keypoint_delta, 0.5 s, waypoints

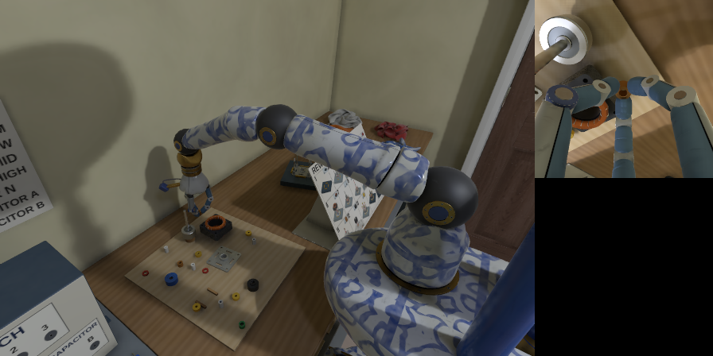R -232 607 770, -1 100 1, 15 -1 99, 11, tips 0 -14 146, 11 6 146, -12 7 146. Base. Camera 681, 0 53 85, 100 0 0

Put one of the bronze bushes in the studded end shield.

R500463500502500510499500489t500507496i491495495m509495495 B500500500
